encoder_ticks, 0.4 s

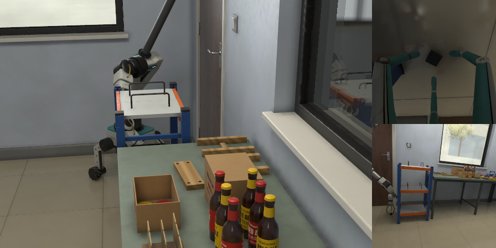R joints 70 36 -88 57 -116 43 105, 561 -254 58, 0 0 -100, -27 96 0, 87, tips 0 -48 200, 44 25 200, -44 25 200. Torso joints 7. Base. Camera 2443 -2286 1620, -61 72 -34, 77 64 -1
2846,2463,1051,2695,732,2534,3246,87,0,-48,200,44,25,200,-44,25,200,7,0,0,2048

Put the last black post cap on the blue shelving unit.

2842,2457,1053,2682,733,2529,3240,66,0,-38,200,35,21,200,-35,20,200,7,0,0,2048
